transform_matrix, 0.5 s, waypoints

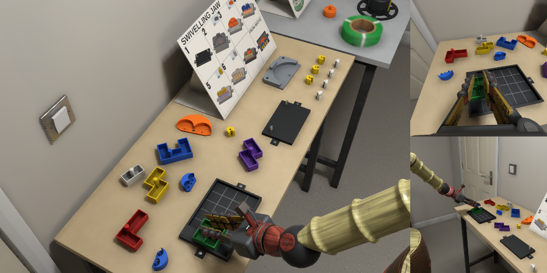R 551 311 74, 81 12 -58, 15 -99 0, 23. Base. Camera 148 651 1014, 50 -43 -75, -69 -72 -5
matrix: 0.570 0.148 0.808 0.551 0.085 -0.989 0.121 0.311 0.817 0.000 -0.576 0.074; gripper: 0.023
base: 0.000 0.000 0.000

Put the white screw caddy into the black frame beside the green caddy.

matrix: 0.570 0.147 0.808 0.649 0.084 -0.989 0.121 0.319 0.817 -0.001 -0.577 0.112; gripper: 0.046
base: -0.001 0.000 0.000
